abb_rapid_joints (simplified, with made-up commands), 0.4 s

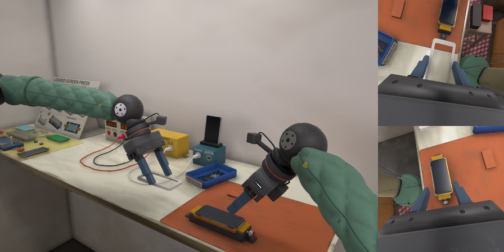R joints 76 33 -61 109 -72 83 -37, 673 37 946, -23 57 -79, 93 37 0, 57. L joints -33 109 41 132 -64 52 -20, 580 267 947, 20 -51 -83, -93 -37 0, 58. Torso joints 466. Camera 234 -439 1297, 51 82 -25, 85 -53 0
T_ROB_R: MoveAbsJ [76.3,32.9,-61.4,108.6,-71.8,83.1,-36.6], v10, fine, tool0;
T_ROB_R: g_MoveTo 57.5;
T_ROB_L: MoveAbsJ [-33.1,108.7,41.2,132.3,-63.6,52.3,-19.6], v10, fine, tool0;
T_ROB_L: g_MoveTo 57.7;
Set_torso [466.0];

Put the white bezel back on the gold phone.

T_ROB_R: MoveAbsJ [76.8,36.7,-59.3,106.7,-68.6,86.5,-40.7], v200, fine, tool0;
T_ROB_L: MoveAbsJ [-38.9,122.6,44.2,130.1,-63.3,41.3,-12.9], v300, fine, tool0;
T_ROB_L: g_MoveTo 48.0;
